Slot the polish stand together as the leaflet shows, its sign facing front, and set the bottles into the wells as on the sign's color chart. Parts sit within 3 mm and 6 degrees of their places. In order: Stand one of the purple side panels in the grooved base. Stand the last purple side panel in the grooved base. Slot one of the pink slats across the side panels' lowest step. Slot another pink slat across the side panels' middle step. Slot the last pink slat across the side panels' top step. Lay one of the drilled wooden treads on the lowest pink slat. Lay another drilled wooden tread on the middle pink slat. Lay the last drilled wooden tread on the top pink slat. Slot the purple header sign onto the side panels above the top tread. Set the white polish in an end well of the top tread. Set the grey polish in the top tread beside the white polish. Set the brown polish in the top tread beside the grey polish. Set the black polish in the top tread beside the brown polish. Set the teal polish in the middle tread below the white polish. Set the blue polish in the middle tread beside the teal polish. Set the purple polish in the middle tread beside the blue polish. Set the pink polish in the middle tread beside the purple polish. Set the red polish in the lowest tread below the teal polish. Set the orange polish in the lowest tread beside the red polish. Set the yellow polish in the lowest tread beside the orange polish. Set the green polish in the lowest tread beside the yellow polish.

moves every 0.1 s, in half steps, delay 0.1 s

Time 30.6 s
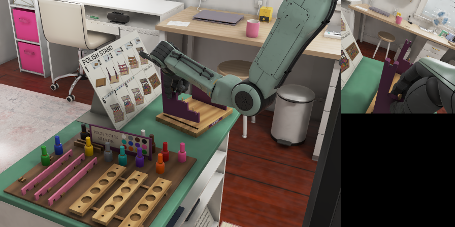C528 R505665597486597519566495575004t519544648i530566650m507567649r487551567e561620504

R500516500
R502516501
R500514500
R497510503
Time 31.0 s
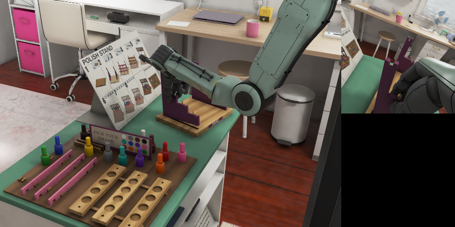C528 R505668597486597519566495575004t519544648i530566650m507567649r487551567e561620504

R494506504501500503500
R499506502504500506500
R506506496506500508500
R509506493507500509500
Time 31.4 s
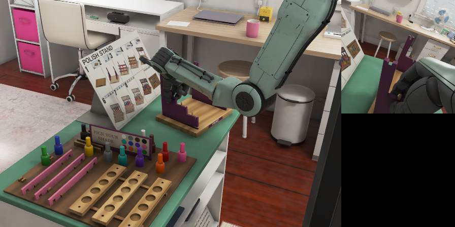C528 R505670598483596521566496575004t518544648i530566650m507567649r487551567e561621504

R510506491507500509500
R504508495
R501510498
R500506500502500501500
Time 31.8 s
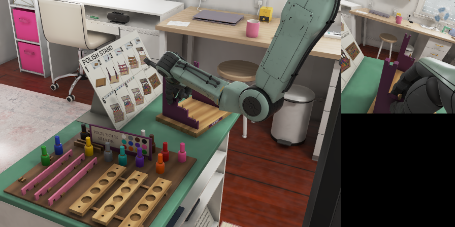C528 R506671597478595524566496575004t518544648i530566650m507567649r487551567e566622500

hold
hold
hold
R500506500
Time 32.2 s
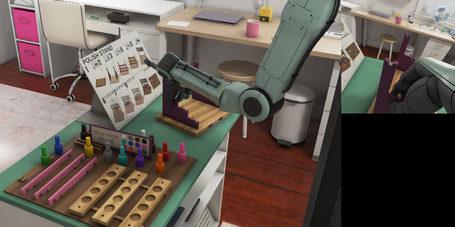C528 R506671597478594525566496575004t518544648i530566650m507567649r487551567e566622500

R500512500
R501512498
R503508499t501510497i499495498m500495498
Rt500503499i500498499m500498499
